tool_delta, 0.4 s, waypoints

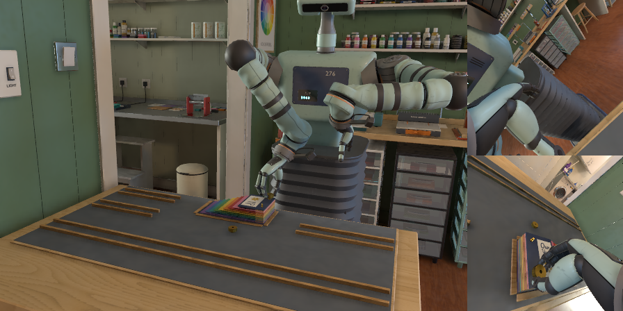R 116 414 1183, 0 100 0, -90 0 -44, 19, tips 13 24 104, 20 56 105, 5 55 105. L 321 287 1153, -3 100 4, -38 2 -92, 81, tips 13 25 94, 18 -104 95, 3 -104 96. Base. Camera 1267, 0 24 97, 100 -2 0

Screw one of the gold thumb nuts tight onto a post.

R502501500499501516485t501508498i500495499m500497499 L500500499500500500500t500500500i500500500m500500500 B500500500
